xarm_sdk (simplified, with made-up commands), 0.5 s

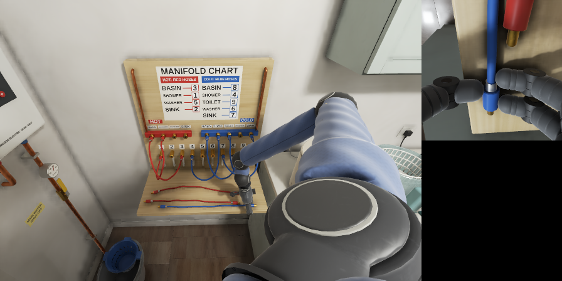R 391 -714 5, -14 -22 -96, 64 -76 8, 13, tips 0 -20 158, 15 13 158, -15 18 160. Base. Head -48 37. Camera 112 -76 971, 53 -59 -60, -74 -67 0
arm.set_servo_cartesian([390.9, -714.2, 4.6, 175.3, 14.6, 39.1])
arm.set_gripper_position(72)
arm.move_thumb(0.0, -20.0, 158.3)
arm.move_index(15.2, 13.0, 158.3)
arm.move_middle(-15.2, 17.9, 159.5)
base.move(0.0, 0.0, 0.0)
head.move(-48.1, 36.7)

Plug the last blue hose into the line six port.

arm.set_servo_cartesian([389.6, -713.5, 1.9, 175.5, 14.9, 39.3])
arm.set_gripper_position(0)
arm.move_thumb(0.0, -4.4, 151.0)
arm.move_index(15.2, 3.3, 154.1)
arm.move_middle(-15.2, 6.3, 154.6)
